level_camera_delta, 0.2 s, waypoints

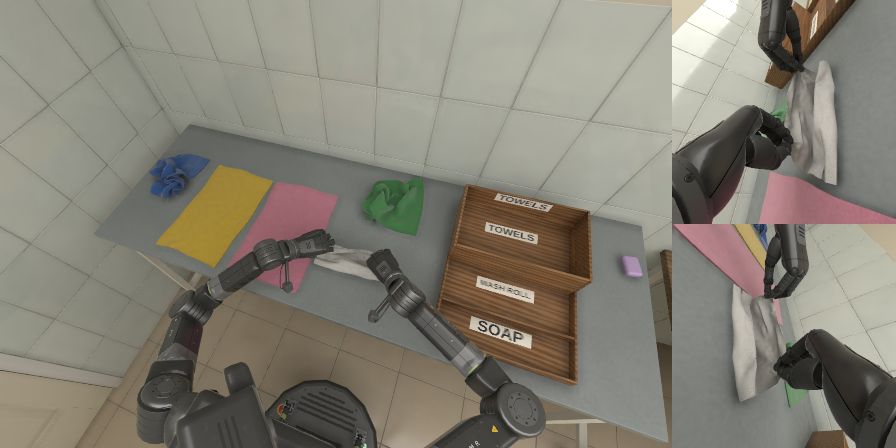R 71 926 431, 16 86 49, -63 -29 72, 0, tips 15 49 123, 23 52 126, 3 51 126, -12 47 122, -27 49 110. L -105 928 498, 20 86 47, -95 29 -13, 0, tips 16 -47 121, 24 -56 125, 5 -53 124, -13 -51 122, -28 -53 109. Base. Camera 1010, -6 84 54, 100 7 0

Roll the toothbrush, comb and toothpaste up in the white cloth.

R500501500500500500500t505528484i496480491m502489494r500501500l500500500 L500501500501500500500t503477487i496516493m500506497r500499500l500500500 B500500500
